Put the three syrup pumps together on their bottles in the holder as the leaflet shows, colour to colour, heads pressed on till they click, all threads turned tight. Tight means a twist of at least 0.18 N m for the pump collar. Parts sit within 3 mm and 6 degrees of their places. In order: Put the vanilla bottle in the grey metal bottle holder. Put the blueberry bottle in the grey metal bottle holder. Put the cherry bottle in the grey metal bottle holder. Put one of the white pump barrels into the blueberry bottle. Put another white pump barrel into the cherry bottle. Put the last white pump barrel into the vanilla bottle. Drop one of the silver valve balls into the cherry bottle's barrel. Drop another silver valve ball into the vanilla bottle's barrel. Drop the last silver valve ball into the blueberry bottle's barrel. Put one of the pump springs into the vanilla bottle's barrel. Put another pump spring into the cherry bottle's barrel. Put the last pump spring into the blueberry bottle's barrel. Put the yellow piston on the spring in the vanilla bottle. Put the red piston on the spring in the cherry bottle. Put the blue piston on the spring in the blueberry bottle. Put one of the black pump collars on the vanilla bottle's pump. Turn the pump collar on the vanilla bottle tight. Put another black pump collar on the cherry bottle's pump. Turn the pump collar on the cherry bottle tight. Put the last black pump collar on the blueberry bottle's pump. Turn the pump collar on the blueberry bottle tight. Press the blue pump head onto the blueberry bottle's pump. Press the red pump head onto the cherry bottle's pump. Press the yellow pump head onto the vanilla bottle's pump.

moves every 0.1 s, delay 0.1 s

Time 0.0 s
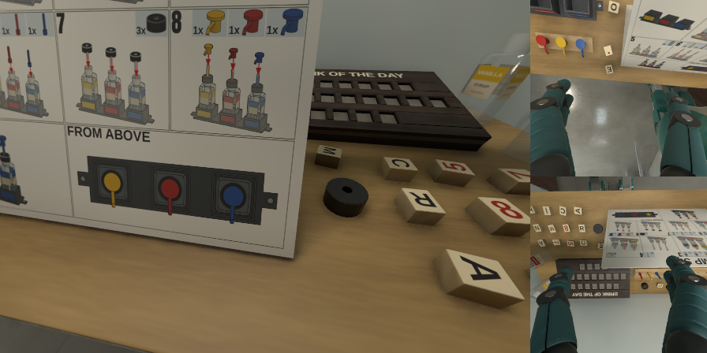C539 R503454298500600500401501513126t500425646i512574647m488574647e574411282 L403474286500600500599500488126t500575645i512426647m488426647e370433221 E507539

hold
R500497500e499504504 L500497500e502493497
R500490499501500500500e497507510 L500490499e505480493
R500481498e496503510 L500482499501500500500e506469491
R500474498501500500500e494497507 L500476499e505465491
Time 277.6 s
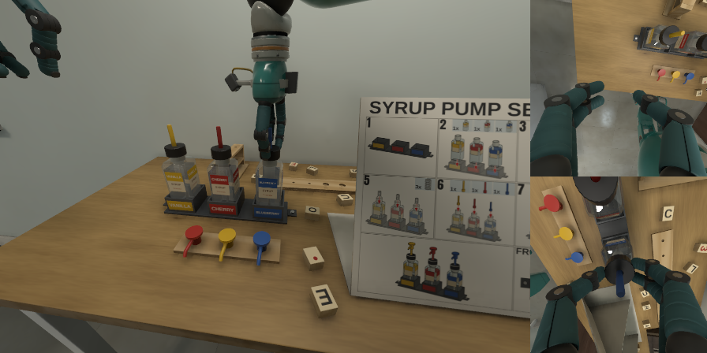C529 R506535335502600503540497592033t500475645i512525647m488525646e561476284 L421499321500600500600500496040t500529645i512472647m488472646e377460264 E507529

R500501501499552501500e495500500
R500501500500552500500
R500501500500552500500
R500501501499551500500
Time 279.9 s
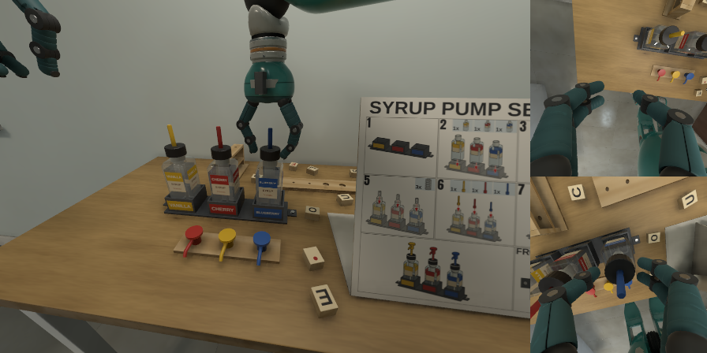C529 R506535336503600498594496467052t500465645i512534647m488534646e556477283 L421499321500600500600500496040t500529645i512472647m488472646e377460264 E507529

R500500499500465500500
R500500499501455500500
R501501499501450500500e506497500
R501501499500447500500
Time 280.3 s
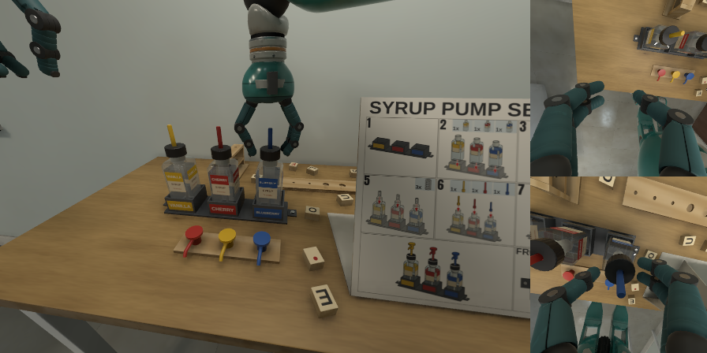C529 R506536335503600500597497523052t500465645i512534647m488534646e557477283 L421499321500600500600500496040t500529645i512472647m488472646e377460264 E507529

R500499500500447500500
R500501499500447500500
R501500499501447500500e507497501
R501500500501447500500
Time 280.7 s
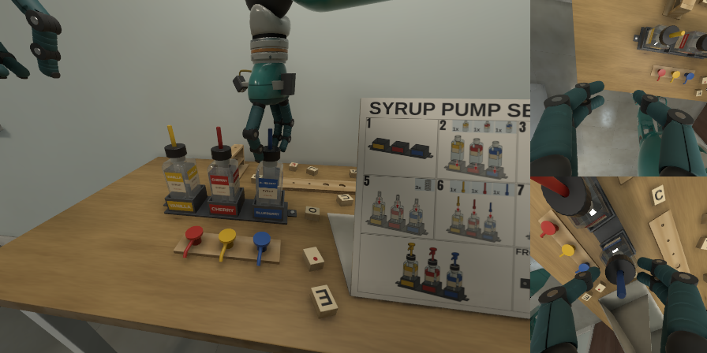C529 R506536335502600502550497586052t500465645i512534647m488534646e560477283 L421499321500600500600500496040t500529645i512472647m488472646e377461264 E507529

R500499500500446500500
R501500500500446499500
R501500500501447500500
R501500500501447500500e505497500
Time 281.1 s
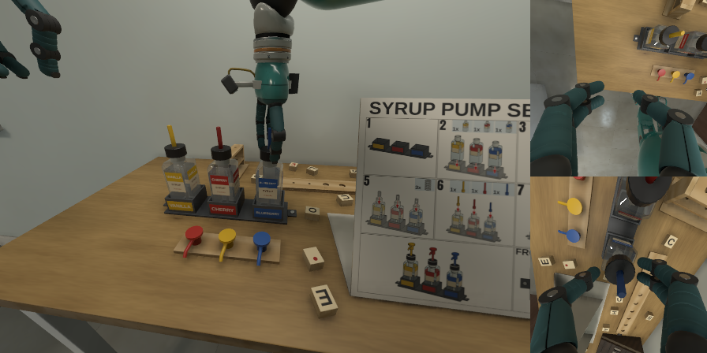C529 R507536335500600503472497596052t500465645i512534647m488534646e562476283 L421499321500600500600500496040t500529645i512472647m488472646e377460264 E507529

R500500500500447500500
R500500501500447500500
R500501501500447500500
R501500501501447499500
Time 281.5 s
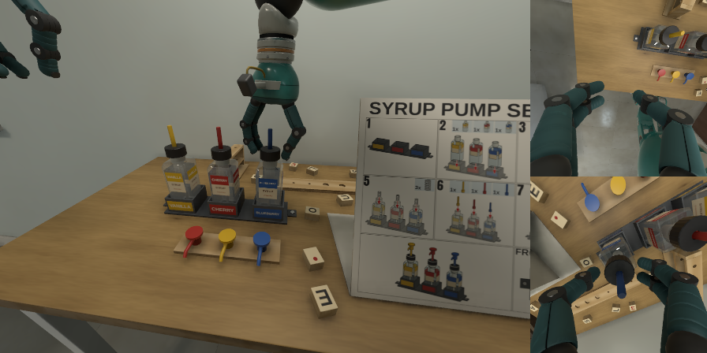C529 R507536335497600502411497546052t500465645i512534647m488534646e563476283 L421499321500600500600500496040t500529645i512472647m488472646e377460264 E507529

R501500500501446499500e499497501
R500500500501446500500
R500500501500447500500
R500500501500447500500
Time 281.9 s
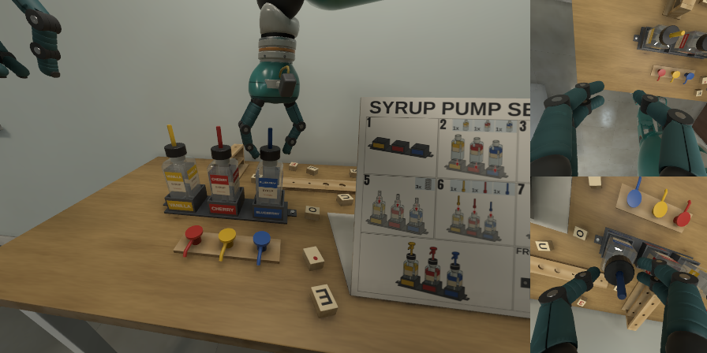C529 R507535336497600500406497467052t500465645i512534647m488534646e563475284 L421499321500600500600500496040t500529645i512472647m488472646e377460264 E507529

R499500501501447500500e494497500
R499500501501447500500
R499500500501447500500
R499501500501447499500
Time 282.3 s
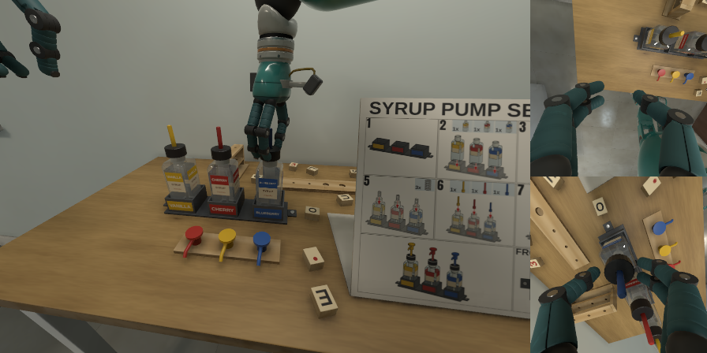C529 R507536336498600497459496409052t500465645i512534647m488534646e560475284 L421499321500600500600500496040t500529645i512472647m488472646e377460264 E507529

R499500500501447499500
R499499500500450500500e496496501
R500500500500460500500
R500500500501472500500
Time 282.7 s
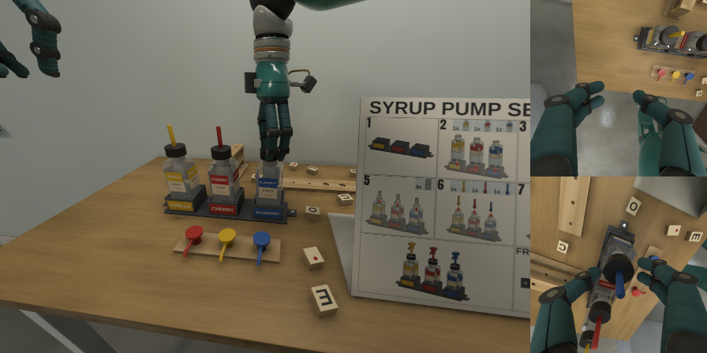C529 R506535336500600496533496406052t500465645i512534647m488534646e558474284 L421499321500600500600500496040t500529645i512472647m488472646e377460264 E507529

R500500500501485500500
R500500500500495500500
hold
hold
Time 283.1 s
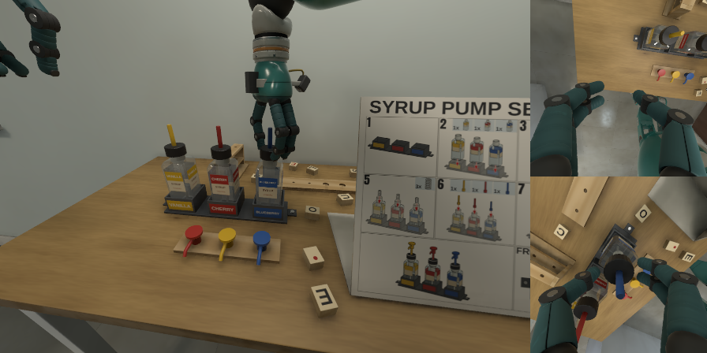C529 R506535336501600497551497414052t500465645i512534647m488534646e558474284 L421499321500600500600500496040t500529645i512472647m488472646e376460264 E507529

R500500501t500504500i500496500m500496500
Rt500505500i500495500m500495500
R500500501500500499500i500495500
Rt500505500i500495500m500495500
Rt500505500i500495500m500496500
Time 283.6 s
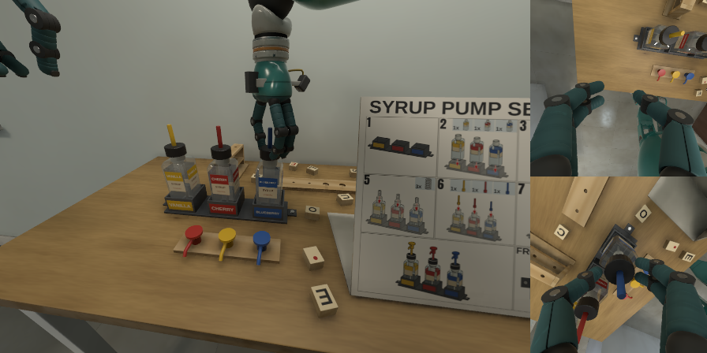C529 R506535336502600497551497414044t500469645i512530647m488530646e557474284 L421499321500600500600500496040t500529645i512472647m488472646e376460264 E507529

R500501500500502500500i500495500m500496500
R500501500500511500500t500504500i500495500m500496500
R500500500500522500500i500497499m500498499
R500500500500535501500t500511497i500492497m500492498
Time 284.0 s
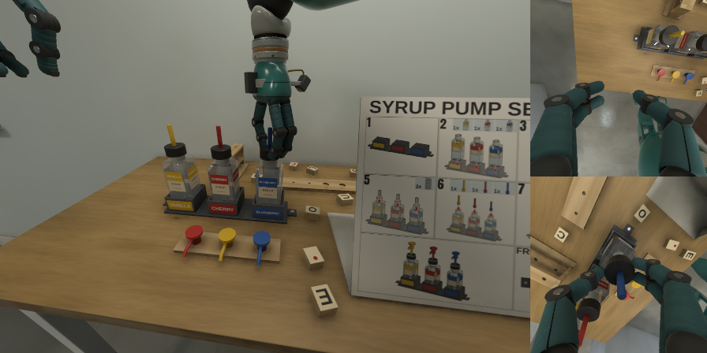C529 R506535336502600497545496411037t500473645i512526647m488527646e557474284 L421499321500600500600500496040t500529645i512472647m488472646e376460264 E507529

R501501501500546501500t500519493i500486495m500486496e503499500
R501501501500551500500t500522492i500484495m500484496
R501500500499552500500i500483495m500484495
R501501499499553500500
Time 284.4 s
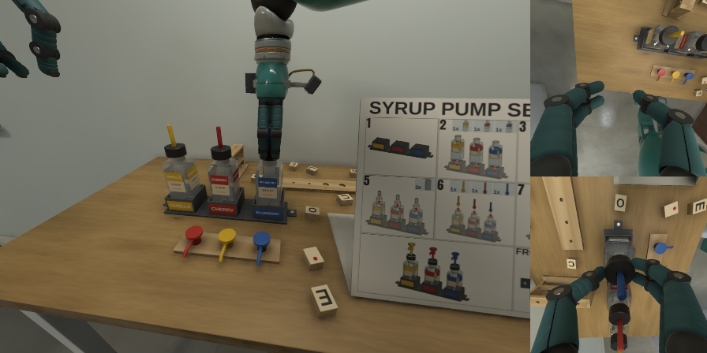C529 R507536336499600497483497402033t500475645i512525646m488526646e558474283 L421499321500600501600500496040t500529645i512472647m488472646e376460264 E507529

R501500500499553500500
R500500500500554500500e506499500
R500500499500554500500
R500500499499553501500
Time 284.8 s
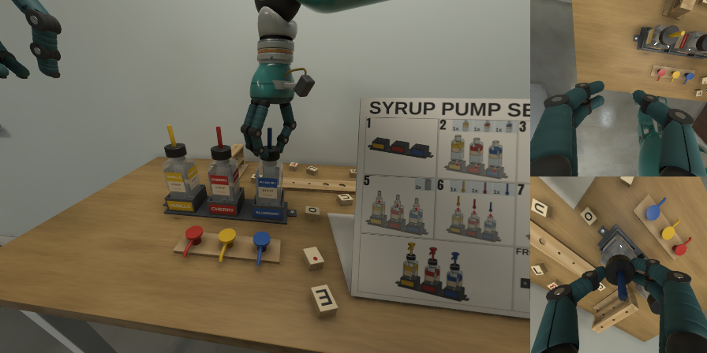C529 R507536336498600498417497445033t500475645i512525646m488526646e560475284 L421499321500600500600500496040t500529645i512472647m488472646e377460264 E507529

R500500499499553501500
R500500499499553500500e503499500
R499500499500553500500
R499500499500554501500
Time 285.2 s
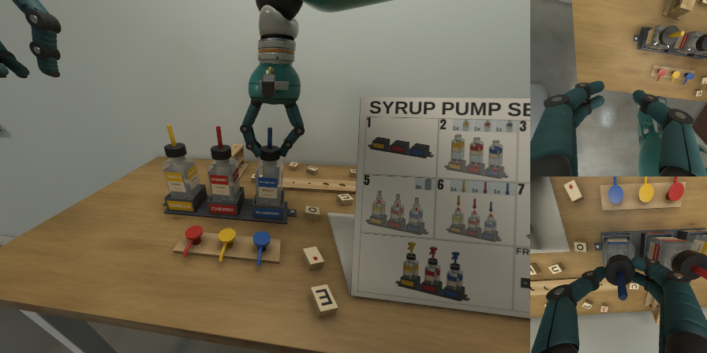C529 R507536336497600500402497522033t500475645i512525646m488525646e562475284 L421499321500600500600500496040t500529645i512472647m488472646e376460264 E507529

R499500500499554501500
R500500500499553501500e499499500
R499500500500553500500
R499500500500554500500
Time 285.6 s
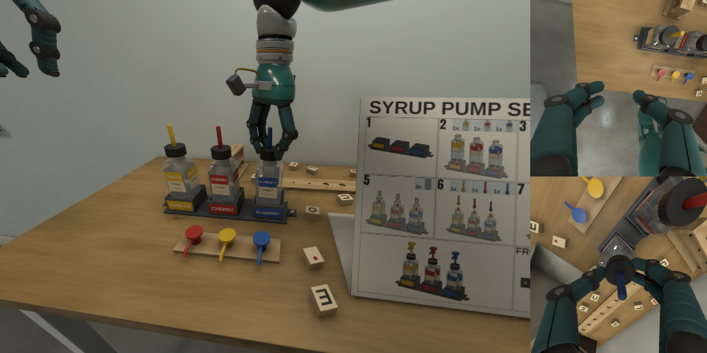C529 R507536336498600502449497586033t500475645i512525646m488525646e562476283 L421499321500600500600500496040t500529645i512472647m488472646e376460264 E507529

R499500500500553501500
R500500501500553501500
R499500501500554500500e496499500
R499500501500554500500
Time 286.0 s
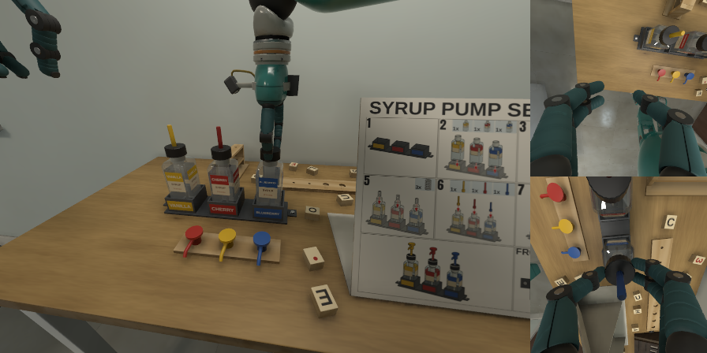C529 R506536336501600503527497596033t500475645i512525646m488525646e561477283 L421499321500600500600500496040t500529645i512472647m488472646e377460264 E507529

R499500500500553500500
R500500500500553500500
R500500501500553500500e495499500
R500500501499552501500
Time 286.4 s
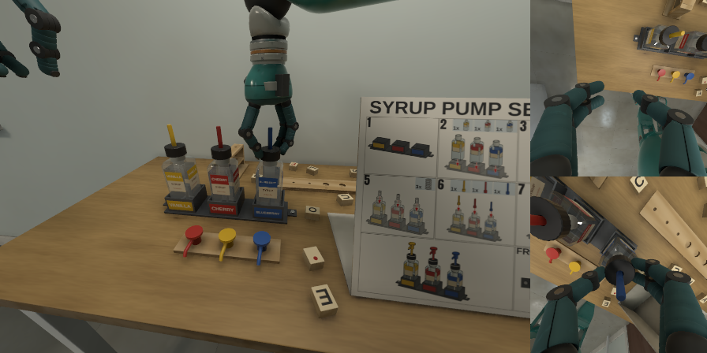C529 R506536336503600501588497547033t500475645i512525646m488525646e559477283 L421499321500600500600500496040t500529645i512472647m488472646e377460264 E507529

R500500501500549501500
R500501500500540500500
R500500501500529500500
R500500501500516500500
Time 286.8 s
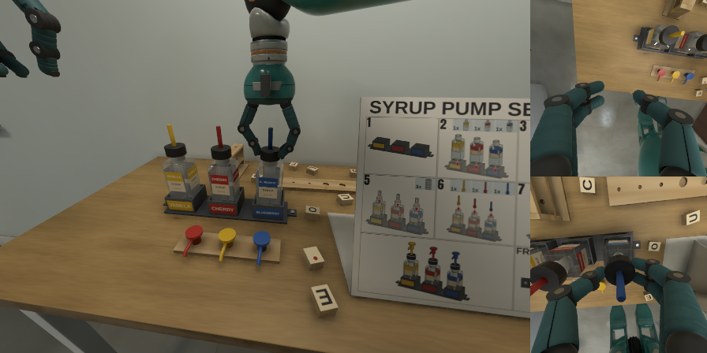C529 R506536336503600499597497478033t500475645i512525646m488525646e557478283 L421499321500600500600500496040t500529645i512472647m488472646e376460264 E507529

R500500500
hold
hold
Rt500516495i500487497m500488497
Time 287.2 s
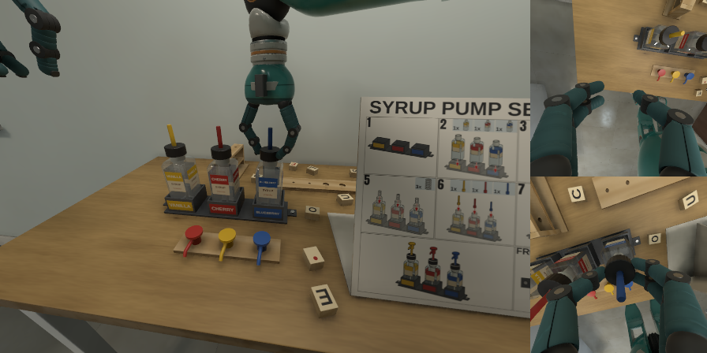C529 R506536336503600499593497464033t500475645i512525646m488525646e557478283 L421499321500600500600500496040t500529645i512472647m488472646e377460264 E507529

Rt500505498i500496499m500496499
Rt500499500i500501500m500501500
Rt500498500i500502500m500502500
Rt500497500i500503500m500503500
Rt500496500i500504500m500504500
Rt500493500i500507500m500507500
Rm500505500
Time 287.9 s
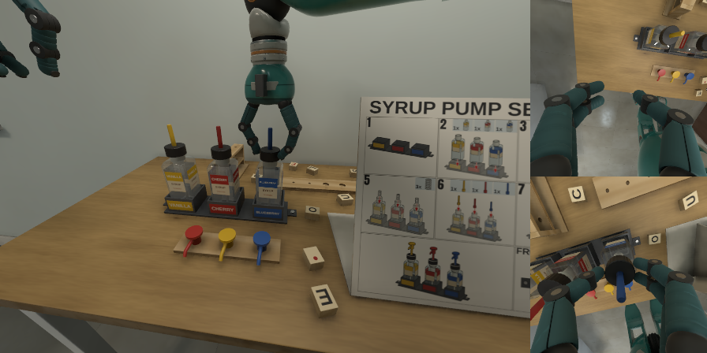C529 R506536336503600499593497464042t500470645i512529647m488530646e557478283 L421499321500600500600500496040t500529645i512472647m488472646e377460264 E507529

hold
hold
R500500500500498500500
R500500500500489500500
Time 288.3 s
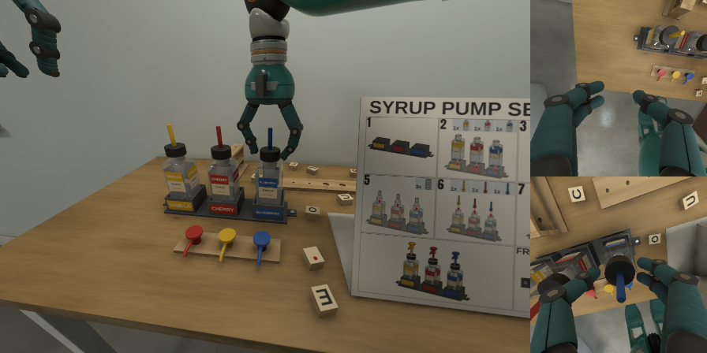C529 R506536336503600499593497465051t500465645i512534646m488533646e557478283 L421499321500600500600500496040t500529645i512472647m488472646e377460264 E507529

R500500500500478500500e500496500
R500500499500465500500
R500499499501454500500
R500501499501449500500
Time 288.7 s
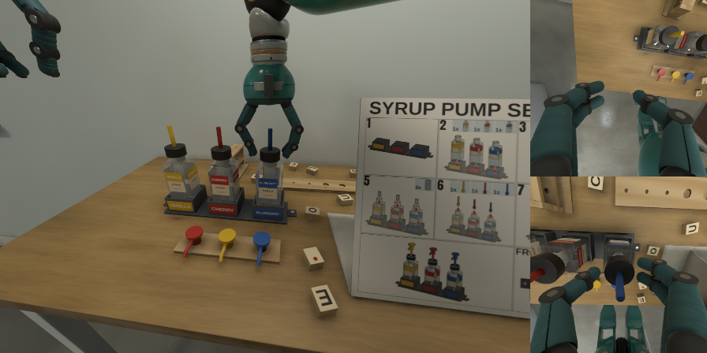C529 R506536336503600500600497505051t500465645i512534646m488533646e557477283 L421499321500600500600500496040t500529645i512472647m488472646e377460264 E507529

R500500500500447499500
R500500500500446499500e504496501
R500500499501446500500
R501499499501447500500
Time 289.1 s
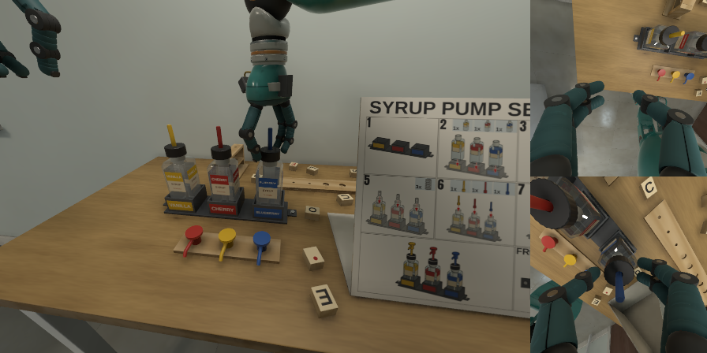C529 R506536336502600502565497576051t500465645i512534646m488533646e559476284 L421499321500600500600500496040t500529645i512472647m488472646e377460264 E507529

R501499500500446500500
R501500500500446500500e503497499
R501501500500447500500
R501499500501446500500
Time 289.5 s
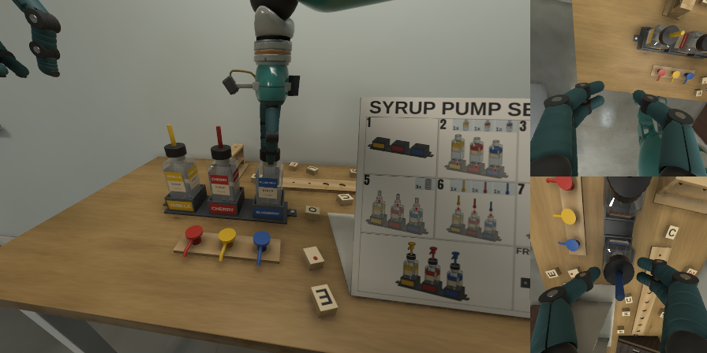C529 R507536336499600503489497599051t500465645i512534646m488533646e562476284 L421499321500600500600500496040t500529645i512472647m488472646e377461264 E507529

R501502500500446499500
R500500501501446499500
R499499500501446500500e501497501
R500500500500447500500
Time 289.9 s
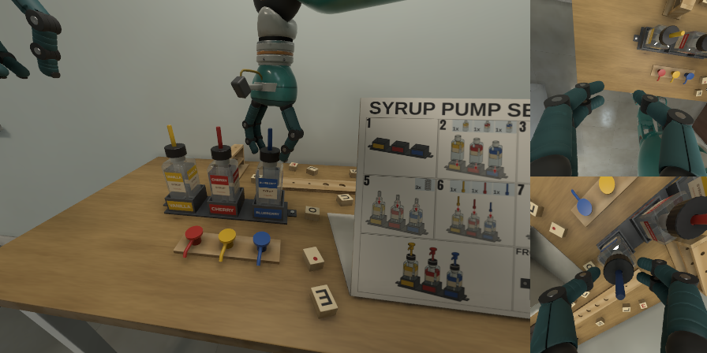C529 R507536336498600502420497560051t500465645i512534646m488533646e562476283 L421499321500600500600500496040t500529645i512472647m488472646e377460264 E507529

R501500501500447500500
R500500501501447500500
R500500501501450500500
R500500501500459499500e496496500
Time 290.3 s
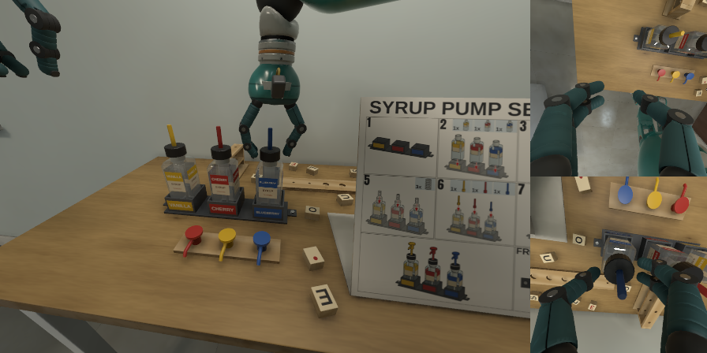C529 R507536336497600500401497484051t500465645i512534646m488533646e562476284 L421499321500600500600500496040t500529645i512472647m488472646e377460264 E507529

R500500500500471499500
R500500500500485500500
hold
R500500500500499500500
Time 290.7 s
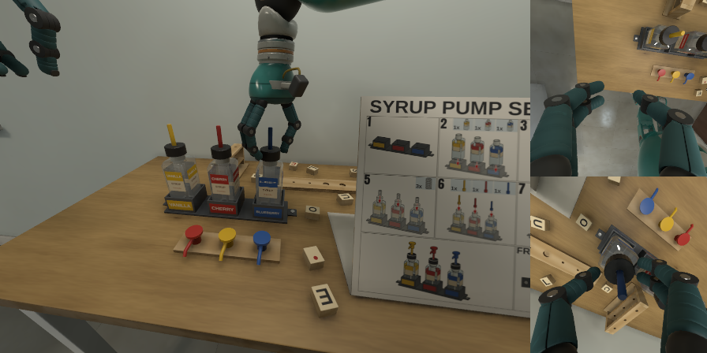C529 R507536336497600498413497450051t500465645i512534646m488533646e561475284 L421498321500600500600500496040t500529645i512472647m488472646e377460264 E507529

hold
hold
R500500500501501500500t500504500i500496500m500497500
R501500499i500495500m500496500
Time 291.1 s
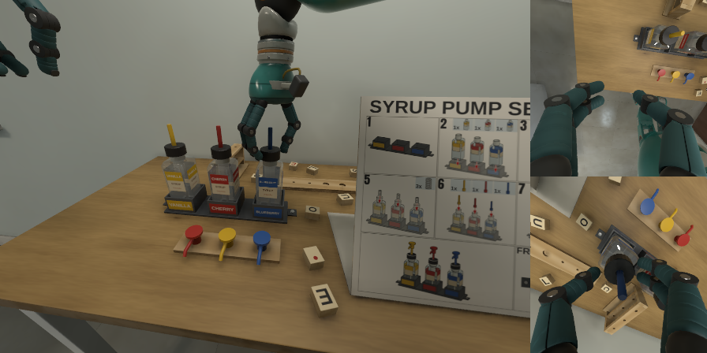C529 R507536336497600498414497450051t500465645i512534646m488533646e560475284 L421498321500600500600500496040t500529645i512472647m488472646e377460264 E507529

Rt500504500
Rt500504500i500495500m500496500
Rt500504500i500495500m500496500
R500500500500501500500t500504500i500495500
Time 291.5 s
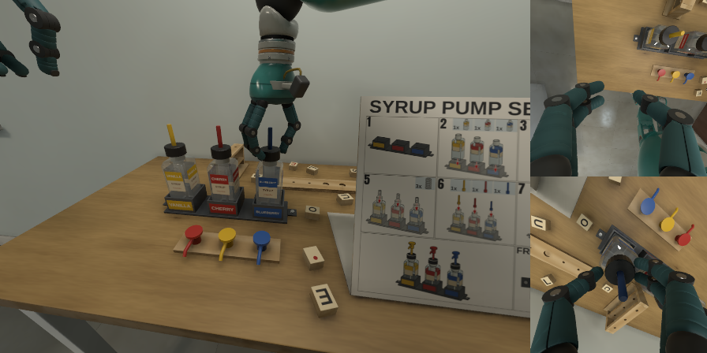C529 R507536336497600499413497450041t500470645i512528647m488529646e561475284 L421499321500600500600500496040t500529645i512472647m488472646e376460264 E507529

R500500500500509500500t500504500i500495500m500496500
R500500500500519500500t500504500i500499500m500496500
R500500500500531500500t500499500i500501500m500500501
R500500500500540500500t500507498i500494498m500496499
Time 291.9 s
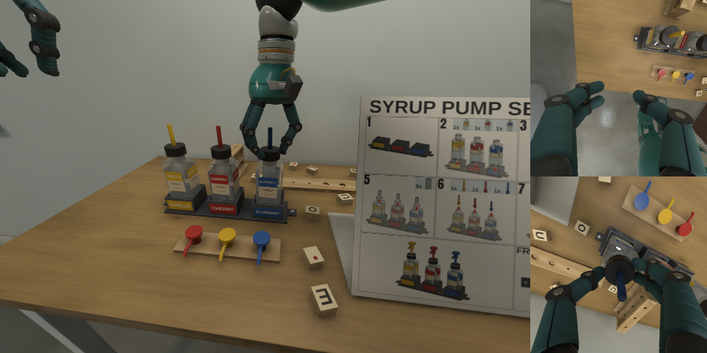C529 R507536336497600500405497469036t500473645i512526647m488526646e562475284 L421499321500600500600500496040t500529645i512472647m488472646e376460264 E507529

R500500499499544501500t500515495i500487496m500489497e502499499
R500501499499546501500t500522492i500482494m500484495
R500500499500546500500i500483495
R499501499499546500500i500482495m500484496
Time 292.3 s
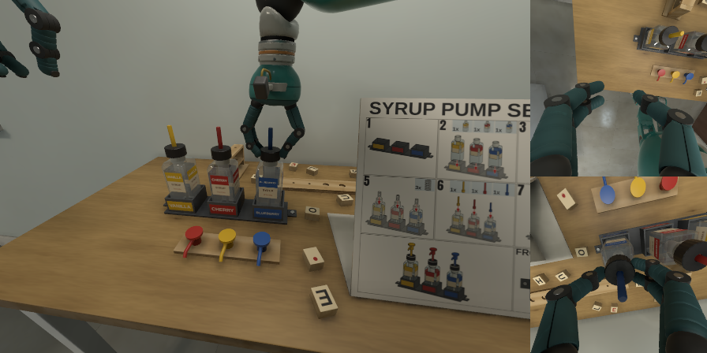C529 R507537336497600502406497535033t500475645i512525646m488525646e563476283 L421499321500600500600500496040t500529645i512472647m488472646e377460264 E507529

R499500500499547500500
R500500500500547500500t500514496i500487497m500489497e500498501
R500500500500545500500i500488497m500490497
R500500500500543501500
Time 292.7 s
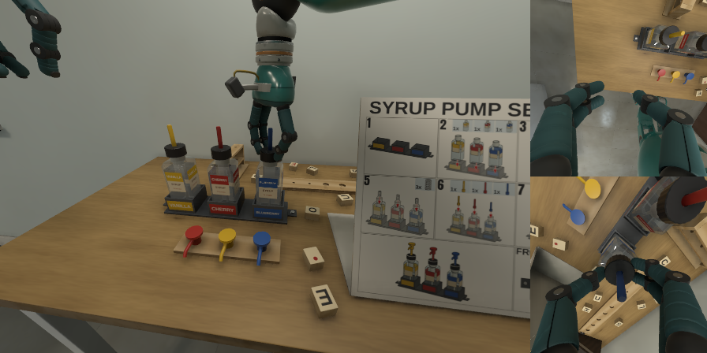C529 R507536335499600503451497587033t500475645i512525646m488525646e562476283 L421499321500600500600500496040t500529645i512472647m488472646e377460264 E507529

R499500500500535501500
R500500500499525500500t500516495i500487496m500489497
R500500500500514500500t500518494i500485496m500487496
R500500500500505500500t500520493i500484495m500485495
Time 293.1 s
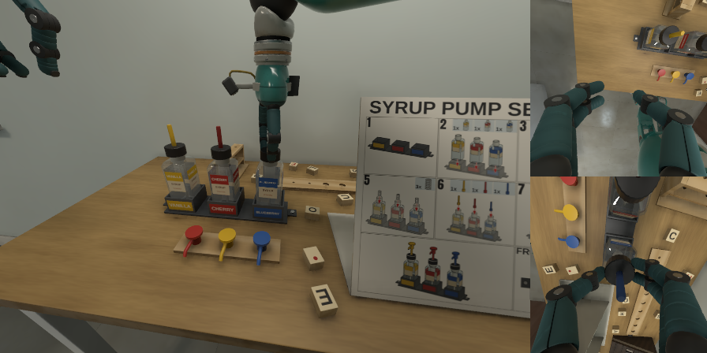C529 R507536335500600503495497600034t500474645i512524646m488526646e562476284 L421499321500600500600500496040t500529645i512472647m488472646e377460264 E507529

Rt500521493i500483495m500484495
hold
hold
R500500500500506500500
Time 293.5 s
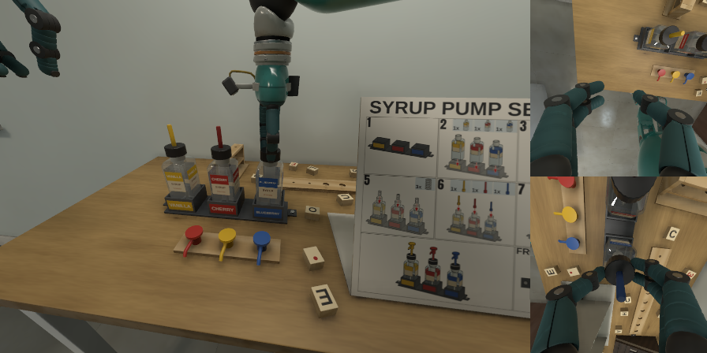C529 R507536335500600503496497600033t500475645i512524646m488526646e562477284 L421499321500600500600500496040t500529645i512472647m488472646e377460264 E507529

R500500500500511500500
R501500500500508500500
hold
hold
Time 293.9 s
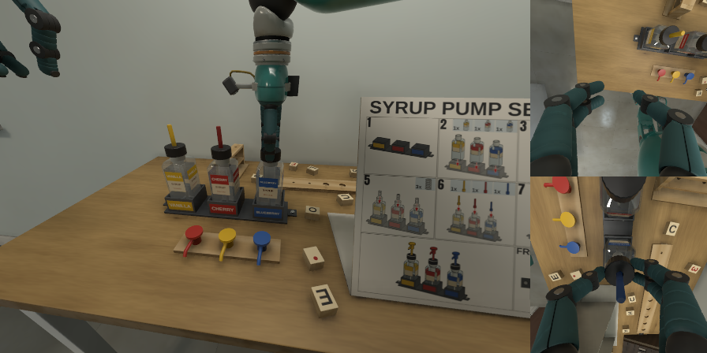C529 R507536335500600503505497600033t500475645i512523646m488526646e562477284 L421499321500600500600500496040t500529645i512472647m488472646e377460264 E507529

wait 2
Rt500516495i500488497m500488497 Lt500502500i500498500m500499500
Rt500505499i500496499m500496499
Rt500499500i500501500m500501500 Lt500501500
Rt500498500i500502500m500502500 Lm500499500
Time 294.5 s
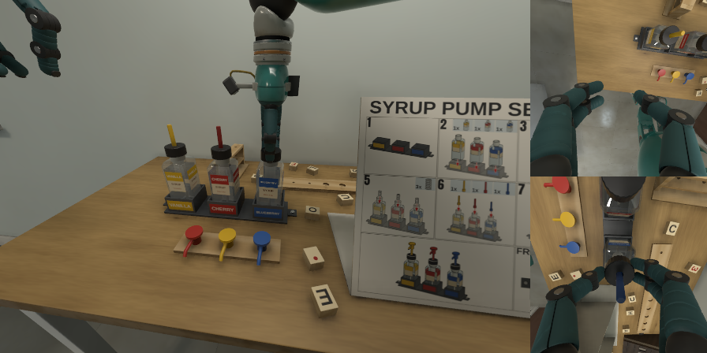C529 R507536335501600503505497600034t500474645i512524646m488526646e562477284 L421499321500600500600500496042t500531645i512471647m488471646e377460264 E507529

Rt500497500i500504500m500503500
Rt500496500i500505500m500504500
Rt500492500i500510500m500507500
R499500500t500494500i500508500m500505500
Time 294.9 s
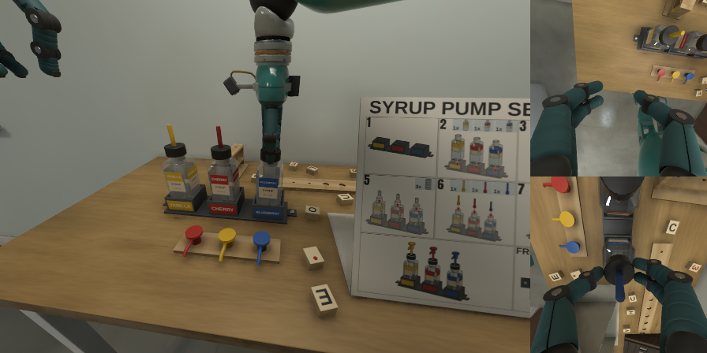C529 R507536335501600503506497600042t500470645i512528647m488530646e562477284 L421499321500600500600500496043t500531645i512470647m488471646e377460264 E507529

Ri500505500
hold
L501501500
L507505499500499500500
R500498500 L515510497500498500500
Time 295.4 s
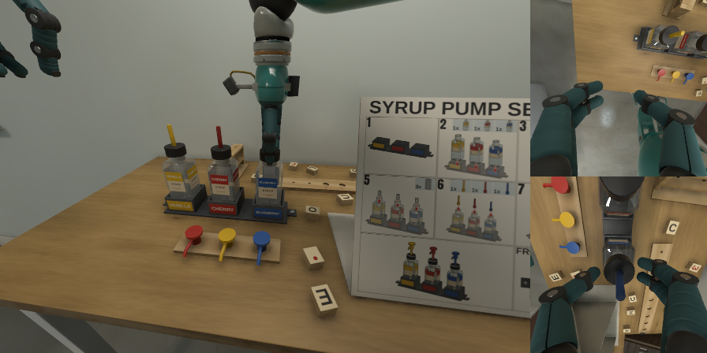C529 R507536335501600503506497600052t500465645i512534647m488534646e562477284 L421499321500600500600500496043t500531645i512470647m488471646e377460264 E507529

R500491500 L526517495500496500500
R500480500 L535523494500495500500
R500467500e500479500 L541527493500494501500
R503457499e502473500 L543528493500494501500
